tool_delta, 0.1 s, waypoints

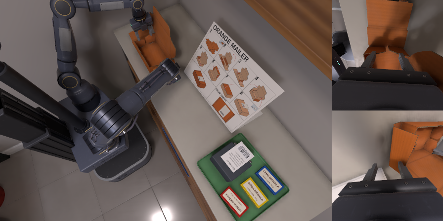R -19 784 564, 3 82 57, -53 -47 71, 60. L -172 793 825, 2 100 1, 90 -2 44, 66. Base. Camera 865, -6 91 40, 100 6 0

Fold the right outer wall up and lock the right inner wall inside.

R497519506497492496501 L501498516504501501501 B500500500
